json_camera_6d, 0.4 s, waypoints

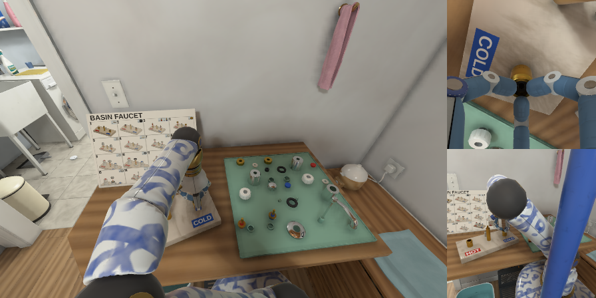R -93 177 583, 0 78 62, -29 -59 75, 14, tips 0 -15 133, 13 7 132, -13 8 133. Base. Camera 570, 0 -78 -62
{"arm": {"position": [-0.093, 0.177, 0.583], "rotation": [-0.956, 0.180, -0.232, -0.293, -0.594, 0.749], "gripper": 0.014, "thumb": [0.000, -0.015, 0.133], "index": [0.013, 0.007, 0.132], "middle": [-0.013, 0.008, 0.133]}, "base": [0.000, 0.000, 0.000]}

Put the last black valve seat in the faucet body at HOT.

{"arm": {"position": [-0.093, 0.177, 0.583], "rotation": [-0.956, 0.180, -0.232, -0.293, -0.594, 0.749], "gripper": 0.023, "thumb": [0.000, -0.020, 0.133], "index": [0.017, 0.009, 0.133], "middle": [-0.017, 0.010, 0.133]}, "base": [0.000, 0.000, 0.000]}
